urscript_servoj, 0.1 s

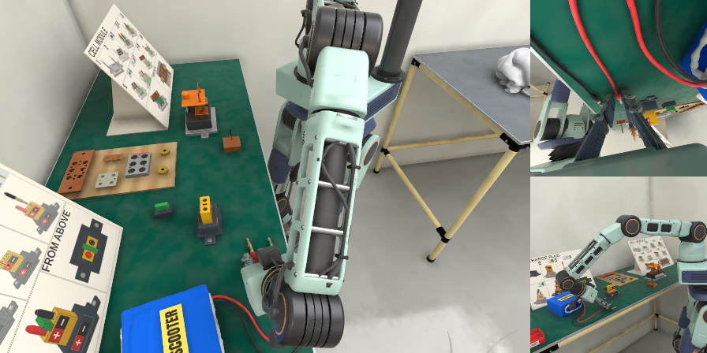R joints -39 74 -5 55 -16 91 -25, 473 203 23, -29 -64 -71, 91 -41 0, 19. Torso joints 425. Base. Camera 678 444 585, -49 -50 -71, -71 70 -1
servoj([-0.6724, 1.2938, -0.0905, 0.9599, -0.2781, 1.5862, -0.4320])
rq_move(220)
set_torso([0.425])
set_base([0.000, 0.000, 0.0000])

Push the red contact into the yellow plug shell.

servoj([-0.6718, 1.2943, -0.0906, 0.9623, -0.2781, 1.5838, -0.4318])
rq_move(236)
set_base([0.000, 0.000, -0.0001])
